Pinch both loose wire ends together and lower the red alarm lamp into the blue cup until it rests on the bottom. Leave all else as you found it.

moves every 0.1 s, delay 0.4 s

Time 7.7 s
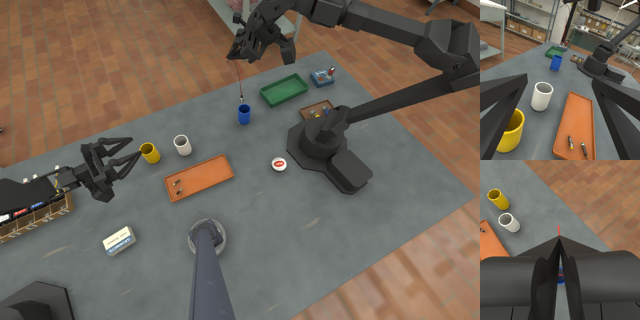C563 R493598374439578515512491599000 L432618321579510560560470426066

hold
hold
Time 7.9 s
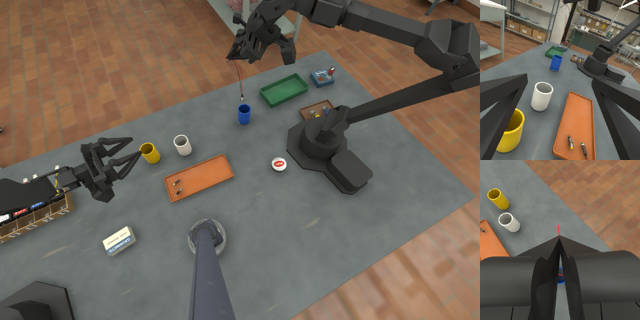C563 R493599374439578514512491599000 L432618321579510560560470426066

hold
hold
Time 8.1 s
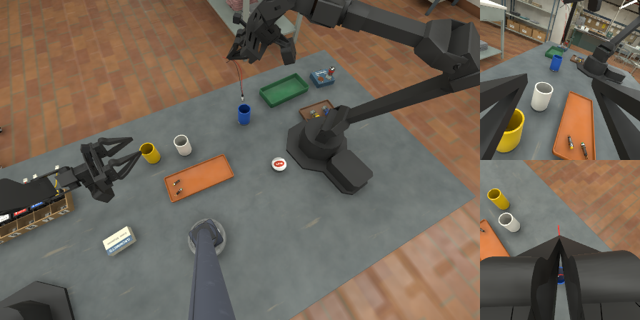C563 R493599374439578514512491599000 L432618321579510560560470426066

hold
hold
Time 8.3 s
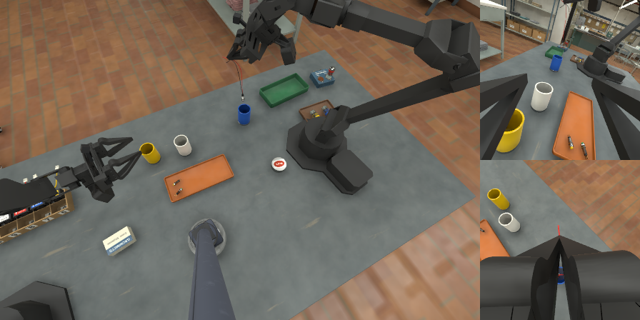C563 R493599374439578514512491599000 L432618321579510560560470426066

hold
hold
